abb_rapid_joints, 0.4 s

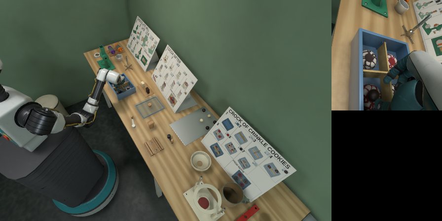R joints 36 -9 97 11 -97 -26, 575 -124 75, 0 0 -100, 84 54 0, 17, tips 15 24 124, 15 70 125, 7 43 73, -10 40 66, -21 40 59. Torso joints 295. Base. Camera -116 -880 1072, 53 28 -80, 47 -88 0
MoveAbsJ [36.1,-8.6,97.1,10.6,-96.7,-26.2], vmax, fine, tool0;
g_MoveTo 17.1;
Set_thumb [14.9,24.2,124.2];
Set_index [15.3,69.5,125.4];
Set_middle [6.7,43.1,73.4];
Set_ring [-9.5,39.6,65.6];
Set_little [-21.3,39.8,58.9];
Set_torso [295.4];
Set_base [0.0,0.0,0.0];

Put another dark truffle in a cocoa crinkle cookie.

MoveAbsJ [39.0,-8.8,98.5,10.5,-100.9,-25.0], vmax, fine, tool0;
g_MoveTo 16.9;
Set_thumb [15.2,24.3,124.4];
Set_index [15.2,68.6,125.4];
Set_middle [6.6,43.4,73.7];
Set_ring [-9.5,39.5,65.2];
Set_little [-21.3,39.9,58.9];
Set_base [-0.1,0.1,0.0];
